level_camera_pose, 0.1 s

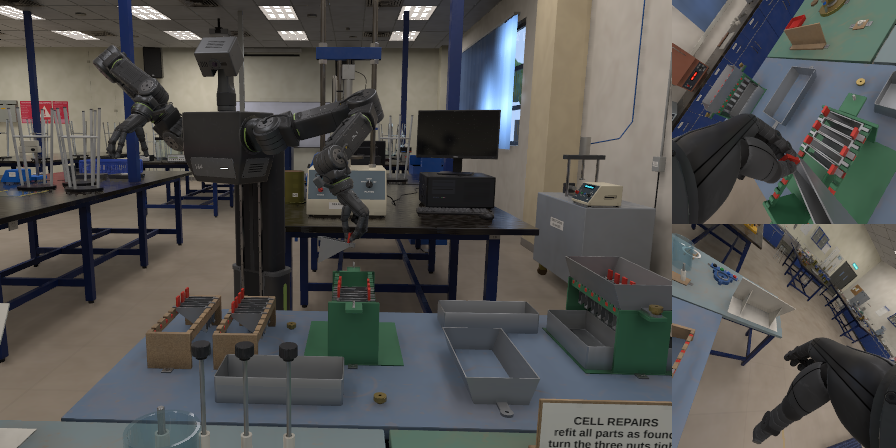R -584 66 1532, 0 100 0, -54 0 -84, 81, tips 13 -10 103, 18 89 104, 3 90 105, -11 90 102, -24 88 86. L 40 264 1356, -18 98 10, -92 -20 34, 1, tips 12 -33 104, 20 -46 106, 5 -47 105, -9 -35 47, -18 -35 43. Base. Camera 562, 0 17 99, 100 -1 0
R354516633500600500446500416081t500500500i500500500m500500500r500500500l500500500 L510566589482598510408480534001t500500500i500500500m500500500r500500500l500500500 B500500500

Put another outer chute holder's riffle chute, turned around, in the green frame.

L523569593486599501401486505000t502483493i498510496m500506497
